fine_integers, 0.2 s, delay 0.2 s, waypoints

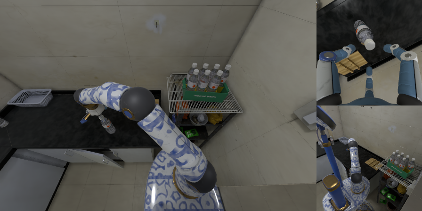R 406 529 268, 27 19 -94, 77 55 33, 76, tips 0 -46 147, 40 23 147, -39 23 147. Base. Head 0 52. Camera 15 152 850, 62 0 -78, 0 -100 0
40629,52915,26765,13447,26297,4428,7580,0,-4580,14688,4008,2337,14706,-3932,2290,14667,0,0,0,-6,9022

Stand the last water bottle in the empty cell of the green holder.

40230,54515,26165,13397,26334,4541,7709,0,-4598,14689,4008,2327,14707,-3992,2326,14666,2,-80,0,-25,9009
